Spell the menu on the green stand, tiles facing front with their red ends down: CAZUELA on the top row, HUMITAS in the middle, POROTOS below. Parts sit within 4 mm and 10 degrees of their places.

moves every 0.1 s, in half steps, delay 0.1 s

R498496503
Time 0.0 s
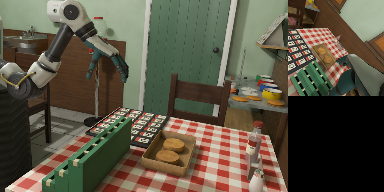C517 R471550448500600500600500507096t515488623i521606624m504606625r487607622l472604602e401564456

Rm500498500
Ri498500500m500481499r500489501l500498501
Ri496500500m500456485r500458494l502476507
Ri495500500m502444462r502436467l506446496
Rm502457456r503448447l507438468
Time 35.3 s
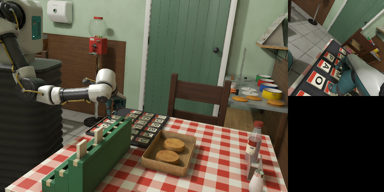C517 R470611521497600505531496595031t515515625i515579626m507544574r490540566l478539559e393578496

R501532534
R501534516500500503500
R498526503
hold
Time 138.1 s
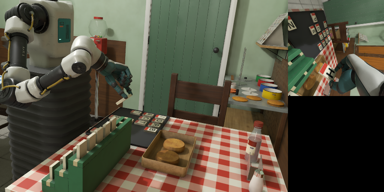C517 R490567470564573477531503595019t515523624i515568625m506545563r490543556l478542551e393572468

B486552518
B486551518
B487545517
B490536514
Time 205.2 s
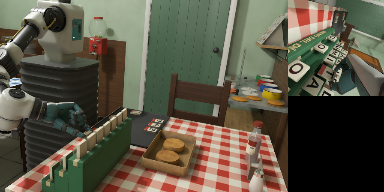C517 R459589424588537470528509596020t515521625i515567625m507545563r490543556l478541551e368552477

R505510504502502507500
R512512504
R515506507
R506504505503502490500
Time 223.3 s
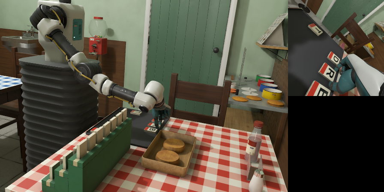C517 R525621525513599498532498595021t515520625i515568626m506543574r490540566l479539560e440563519

Rt501515497i502486496m500500497r500500497l500500497
Rt501520495i502482494l501500497
Ri502483495m500500497r500500497
R498490503i503483495m500500497r500500497l501501498
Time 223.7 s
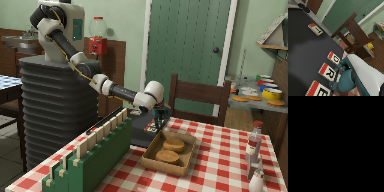C517 R525622525513599498532498595019t515521624i515566625m506543571r490540563l479539557e440563519

R497474500m500500497l501501498
R491456493499500494500m500500497r500500497l500500498
R478446480497498488500t502519496m500500497r500500497l500500498
R457442467496496479500
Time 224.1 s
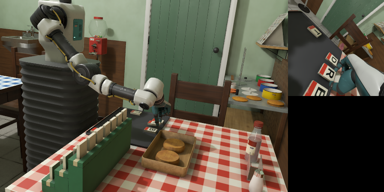C517 R524615523516599498531497595019t515521624i516566626m506544568r490540560l479540554e436566519

R442438455495492471500m500500497r500501497l500501498
R426438448494490465500
R419442445493490459500m500500497l500501498
R417450443495492461500
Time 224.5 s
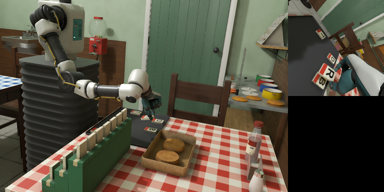C517 R512604513538592495525494597019t515521624i516566626m506544565r491541557l479541552e418575511

R417458443495492461500m500501498r499501499l500501499
R416462442498490460500
R414466441498490460500
R414468438498492460500
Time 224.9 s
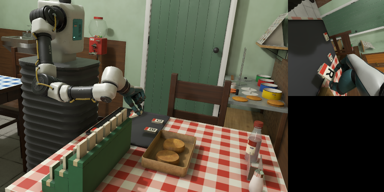C517 R496596502561579497517491598019t515521624i516566626m506544563r490542556l478542551e395576499

R414468438496492459500
R417470438496494459500
R418470439495494461500
R425474440495496464500
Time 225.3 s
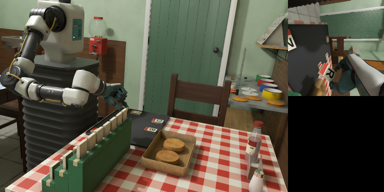C517 R481590491579561499510489599019t515521624i516566626m506545563r490542556l478542551e370566488

R431480439495498468500
R437490438493500469500t503519496m500501500r500501499
R441498436492502471500
R443504433491504473500
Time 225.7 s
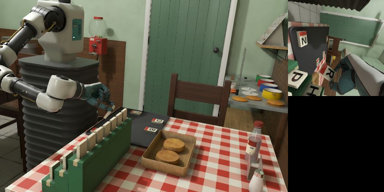C517 R469587479590544499506490599020t516521624i516566626m506545563r490543556l478542551e355552482

R443510433490506474500
R443516433488510473500
R439524432485516473500
R443526436482520474500
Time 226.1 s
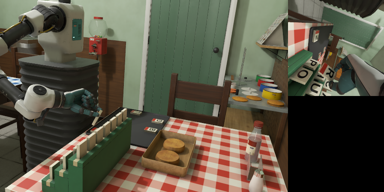C517 R458590466596527491511496599020t516521624i516566626m506545563r490543556l478542551e348542479

R453528440480522477500
R470526451481522482500
R485522463484520488500
R501520473489514491500
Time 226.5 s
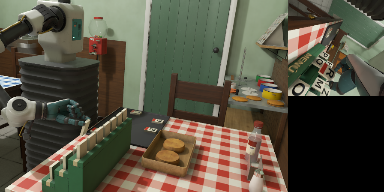C517 R451595455596513475524505597020t516521624i516566626m506545563r490543556l478542551e344545483

R513518480492508494500
R524520486
R530522491497502500500
R525520494
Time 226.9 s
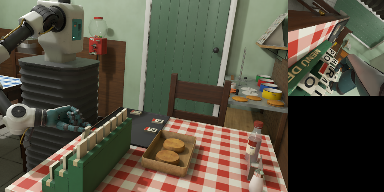C517 R454599451595509471528508596020t516521624i516566626m506545563r490543556l478542551e349556488

R514510498
R504502501502500501500
hold
R500496503
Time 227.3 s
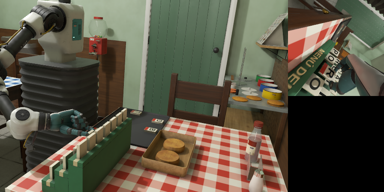C517 R456601451595510471528508596020t516521624i516566626m506545563r490543556l478542551e351560489

hold
R503502502
R505510504
R512512504
R516508505
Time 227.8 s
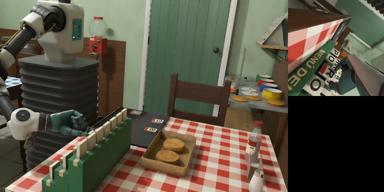C517 R456603451595510471528508596020t516521624i516566626m506545563r490543556l478542551e353562490

R509504505502500491500
R495504504505502481500
R478502506
R471500508
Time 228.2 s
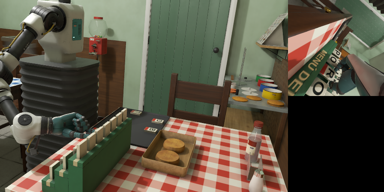C517 R457604451596503471529504596020t515521624i516566626m506545563r490543556l478542551e355566493

R474500508501500498500
R484502505
R496510502
R502516501
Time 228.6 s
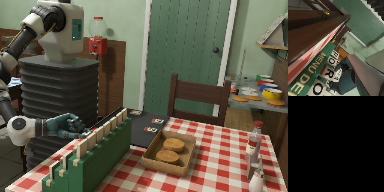C517 R453605452596502471529503596020t516521624i516566626m506545563r490543556l478542551e353565494

R506512502
hold
hold
hold
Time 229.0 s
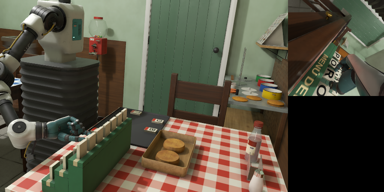C517 R453607452596501470529503596020t516521624i516566626m506545563r490543556l478542551e355567495

hold
R499496502t502515497i501487496
R498494503t500505499i500495499
R494490505t500499500i500501500
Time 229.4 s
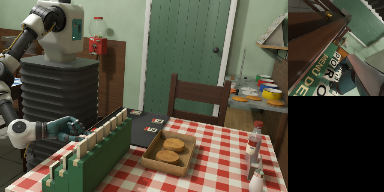C517 R453607452596502470529503596020t516521624i515567626m506545563r490543556l478542551e354567495

R487484507t500497500i501503500
R475476509t500495500i501505500
R469470514t500492500i500511500m500499505r500500503l501498502
R478476526502498504500t499496500i499509500m500498507r500499503l501497503
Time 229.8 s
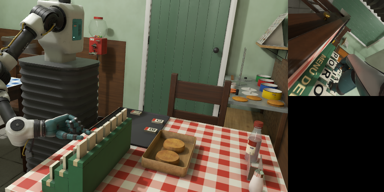C517 R450604453596502470529503596026t516517624i516571626m506545563r490543556l478542551e348561493

R491486541505494509500t500499500m500498507r500498507l500499504
R509498563511490516500m500500506r500499504l500499503
R521508580516488522500t500501500m500500505l500500502
R534514597518486529500r500500502l500500502
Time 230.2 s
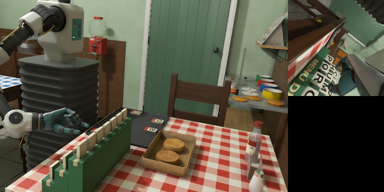C517 R449603462596510475525500597031t515515624i515578626m506544571r490541562l478539555e343556492

R539516606520486533500
R545514606520486533500r500500502l500500502
R545512601520488533500r500500502
R548510591519490535500r500500502l501500502
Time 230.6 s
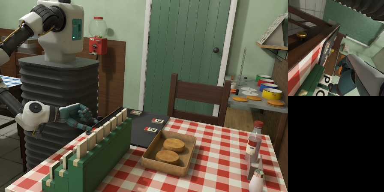C517 R456607482593533486518492598031t515515624i515579626m506543574r490541564l478539557e344561495

R549508584517492536500
R551508575516494535500r500499501
R554506575516494535500l500500501
R554504575516494538500
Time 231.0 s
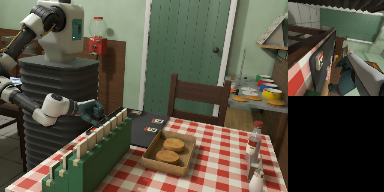C517 R465610498584554494516485598031t515515624i515579626m506543574r490540566l479539559e353570499

R554504575515494539500
R553502572515496542500
R554500570515498542500
R551498568512500543500
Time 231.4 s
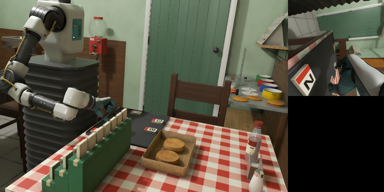C517 R475612512568574503518480596031t515515624i515579626m506543574r490540566l478539560e368579505

R550498566511500544500
R548496568510498543500
R548494568510498543500
R547494567510498543500
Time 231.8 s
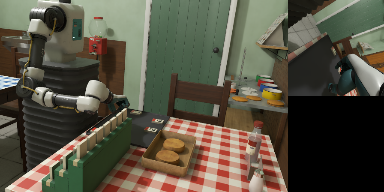C517 R483613525545589509523479595031t515515624i515579626m506543574r490540566l478539560e388585514

R547494567507498543500
R545496566507498543500
R544496567505498542500
R543494569504498544500
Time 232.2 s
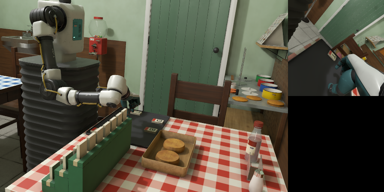C517 R491613538517598514528482594031t515515624i515579626m506543574r490540566l478539560e409585524

R540494569502498542500
R536494571502500542500
R534496570501500541500
R530496566501500538500
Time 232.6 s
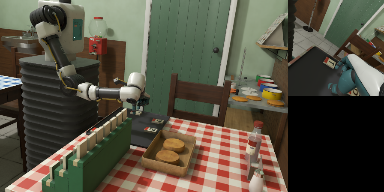C517 R498613551488598516531489594031t515515624i515579626m506543574r490540566l478539560e426579533

R525500560499500534500
R518506549499500527500
R512510540500500520500
R507522523500500510500
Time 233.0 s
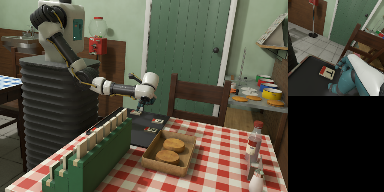C517 R502614562467593515533496594031t515515624i515579626m506543574r490540566l478539560e437572538

R501530511499500504500
R498524503
R499508502
hold
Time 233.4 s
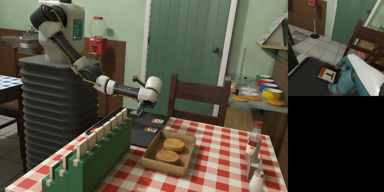C517 R502618564463592515533498594031t515515624i515579626m506543574r490540566l478539560e438571538

hold
R499510502t500505500i500494500
R498522503500500497500
R498520503t500505500
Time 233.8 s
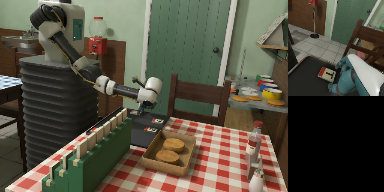C517 R502621564464592515533498594026t515518625i515574626m506543574r490540566l478539560e438571538

Rt500505500i500494500
Ri500494500
Rt499504500i500494500
Rt499505500i500494500
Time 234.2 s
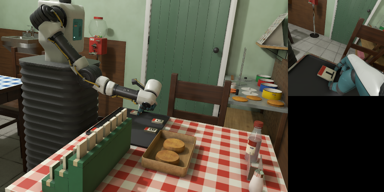C517 R502622564465592515533498594021t516520625i515569626m506543574r490540566l478539560e438571538

Rt499505499i500495499
Rt499512498i501489497m500500498r500501498l501500498
Rt500518496i502484495m500500497r500500497
Rt500519495i502484495m500500497l501500497
R499492502t500521495i502483495m500500497r500500497
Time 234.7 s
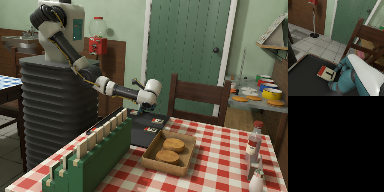C517 R502622564465592515533498594019t516521625i515567625m506544571r490540563l479539557e438571538

R499478502t500519495m500500497r500500497l501500498
R496466489501500496500t500516497i503485496m500500497l500500498
R486462472500500490500t500511498i502490498m500500497r500500497l500500498
R472466445502498484500t500509498i501491498m500500497l500500498
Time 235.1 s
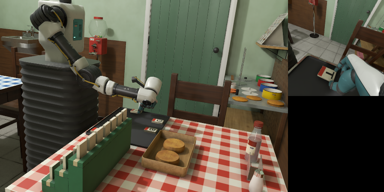C517 R501617561467593515533496594019t515521624i515567626m506544568r490540560l479540555e435573537

R460466424503498477500m500500497r500501497l500501498
R450468405502496474500t501510498m500500497l500501498
R443470397502496471500t501512498i502488497m500501498l500501498
R440474398502496468500t501514497i502487496m500501498r499501499
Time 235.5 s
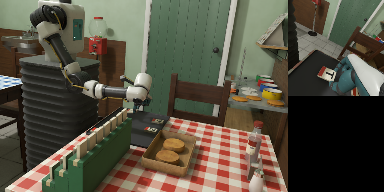C517 R494611544483597516530489595019t515521624i515567626m507544564r490541558l479541552e423579527

R436476397500496467500t501516497i502485496l500501499
R433480397500496467500t502518496i503484495r500501499l500501499
R430482398499498466500t502520496i503482495r500501499
R430486398499498466500
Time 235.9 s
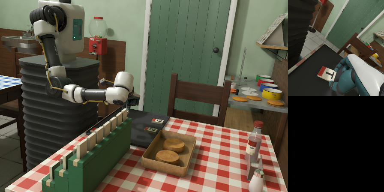C517 R482608524505599516525483595019t515522624i515567625m507545563r490542557l478542551e405581511

R429486399497498465500r500501499
R430488398497498465500t502518496
R429488399496498466500
R430490398494498465500
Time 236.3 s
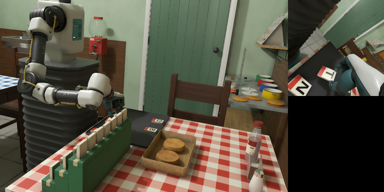C517 R469605504528595515519480596019t516522625i515567626m507545563r490543556l478542551e383574495

R432492399493498464500
R433494397491500463500
R435496394490502464500
R441496393488502463500
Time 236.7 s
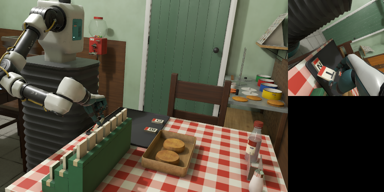C517 R457604484550586511513480597019t516522625i515567626m507545563r490543556l478542551e363558483

R448496391485504461500
R453494395483506459500
R455492399482508461500
R457488406482508461500
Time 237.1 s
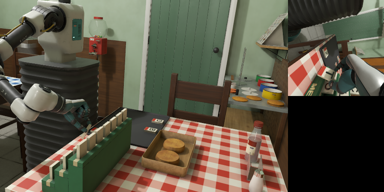C517 R448603463571571501512486598019t516522625i515567626m507545563r490543556l478542551e354545478

R459486410481510462500
R464484416479512466500
R471482420476514466500
R481482427475516470500
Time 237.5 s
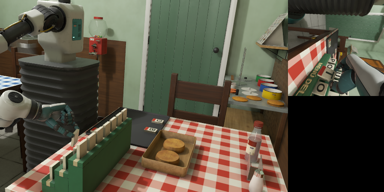C517 R442600445585551487517496598019t516522625i515567626m507545563r490543556l478542551e350540477

R490482434476516476500
R501482443478516486500
R513482454484514495500t500513497i502487496
R520486468489510504500t499509498i501491498
